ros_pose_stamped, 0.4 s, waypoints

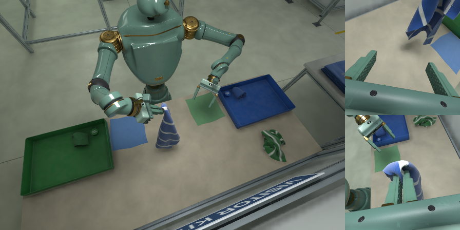R 566 -108 508, 0 77 -64, 100 0 0, 5. L 489 162 332, 50 -59 -64, -77 -64 0, 93. Base. Camera 878 -188 1094, -42 18 -89, 33 94 4
right_pose: {position: {x: 0.5663, y: -0.1084, z: 0.5080}, orientation: {x: -0.638, y: -0.642, z: -0.301, w: 0.299}}
right_gripper: {position: 0.0046}
left_pose: {position: {x: 0.4889, y: 0.1616, z: 0.3317}, orientation: {x: 0.820, y: -0.383, z: 0.386, w: 0.178}}
left_gripper: {position: 0.0930}
base: {forward: 0.0000, left: 0.0000, turn_left: 0.000}

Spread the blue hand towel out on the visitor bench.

right_pose: {position: {x: 0.5655, y: -0.1073, z: 0.5081}, orientation: {x: -0.672, y: -0.608, z: -0.315, w: 0.283}}
right_gripper: {position: 0.0041}
left_pose: {position: {x: 0.4943, y: 0.1465, z: 0.3372}, orientation: {x: 0.805, y: -0.387, z: 0.405, w: 0.196}}
left_gripper: {position: 0.0849}
